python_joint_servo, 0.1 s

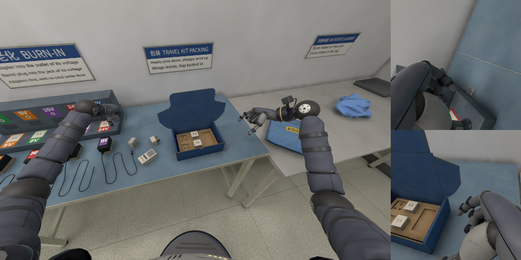R joints 34 32 -4 91 75 -85 13, 573 -218 168, -19 64 -74, 96 29 0, 50, tips 15 2 125, 15 92 126, 7 43 74, -10 41 66, -21 39 60. L joints 41 47 -24 79 39 -60 -8, 667 461 102, 16 30 -94, -97 21 -10, 32, tips 15 -15 124, 15 -79 125, 6 -44 74, -10 -40 66, -22 -39 60. Torso joints 726. Head 1 46. Camera 131 2 588, 70 2 -72, 3 -100 0
right.servo_j([0.586, 0.552, -0.076, 1.593, 1.302, -1.480, 0.235])
right.gripper.move(0.050)
right.move_thumb(0.015, 0.002, 0.125)
right.move_index(0.015, 0.092, 0.126)
right.move_middle(0.007, 0.043, 0.074)
right.move_ring(-0.010, 0.041, 0.066)
right.move_little(-0.021, 0.039, 0.060)
left.servo_j([0.709, 0.827, -0.427, 1.371, 0.688, -1.050, -0.137])
left.gripper.move(0.032)
left.move_thumb(0.015, -0.015, 0.124)
left.move_index(0.015, -0.079, 0.125)
left.move_middle(0.006, -0.044, 0.074)
left.move_ring(-0.010, -0.040, 0.066)
left.move_little(-0.022, -0.039, 0.060)
torso.move(0.726)
head.move(0.025, 0.801)

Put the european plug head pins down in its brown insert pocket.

right.servo_j([0.588, 0.552, -0.076, 1.593, 1.303, -1.481, 0.236])
right.move_index(0.015, 0.092, 0.125)
right.move_little(-0.021, 0.039, 0.059)
left.servo_j([0.712, 0.814, -0.346, 1.281, 0.916, -1.164, -0.163])
left.move_index(0.014, -0.079, 0.125)
left.move_little(-0.021, -0.039, 0.060)
torso.move(0.725)
